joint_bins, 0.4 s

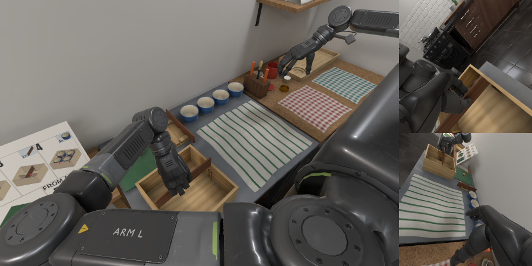R joints 61 96 -67 101 124 -63 -62, 345 -443 242, 0 0 -100, 52 85 0, 96, tips 15 -12 123, 21 106 124, 4 106 125, -13 107 122, -28 104 102. L joints 76 46 -93 103 106 -102 -135, 313 222 139, -2 -8 -100, 98 -22 0, 0, tips 15 -40 125, 21 -56 125, 4 -53 125, -13 -49 121, -28 -51 109. Torso joints 375. Base. Camera 60 329 692, 50 -42 -75, -66 -75 -2

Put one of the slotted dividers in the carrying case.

128 128 128 128 128 128 128 255 128 128 128 128 128 128 128 128 128 128 128 128 128 128 128 116 124 124 118 116 137 121 0 128 128 128 128 128 128 128 128 128 128 128 128 128 128 128 128 128 128 128
